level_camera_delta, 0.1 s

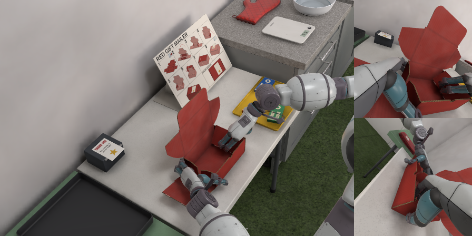R 117 1298 1178, -33 92 21, -72 -10 -68, 42, tips 21 25 153, 30 88 154, 6 87 155. L 5 1298 1039, 48 55 68, 82 -1 -57, 119, tips 21 37 135, 29 -154 135, 6 -149 142. Base. Camera 1338, -6 69 72, 100 8 0

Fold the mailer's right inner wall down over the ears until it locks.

R499501500500500500485t501505499i500501500m500499500 L502500501500501500500t500496502i501505503m500503502 B500500500
